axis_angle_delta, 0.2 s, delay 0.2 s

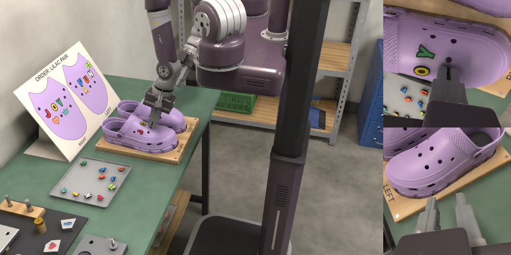R 329 -183 141, 28 65 -70, 94 -33 7, 24. L 319 71 115, 28 9 -96, -96 -5 -28, 3. Base. Camera -174 1099 903, 26 -77 -58, -95 -31 -1

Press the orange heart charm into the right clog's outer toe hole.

right position: 0.0 0.0 0.0
left position: -0.2 -0.2 -0.3; rotation: 0.88 -0.41 0.24 9.0; gripper: 0.6
base: 0.0 0.0 0.0
